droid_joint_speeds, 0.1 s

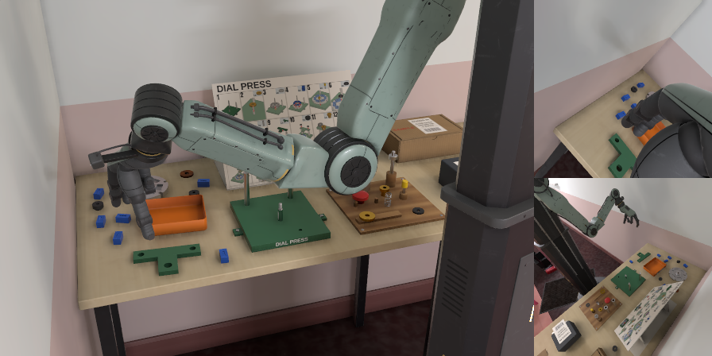R joints -80 21 99 -39 -108 63, 314 507 1037, -1 0 -100, 100 0 -1, 115, tips 19 -13 147, 30 125 149, 8 126 150, -13 48 80. Torso joints 778. Base. Camera -586 768 1588, 76 -46 -47, -52 -85 -1

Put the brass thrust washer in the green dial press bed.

[0.02, 0.00, 0.00, 0.01, 0.01, -0.01, 0.00, 0.000, 0.000, 0.000, 0.000, 0.000, 0.000, 0.000, 0.000, 0.000, 0.000, 0.000, 0.000, 0.000, -0.176, 0.000, 0.00]
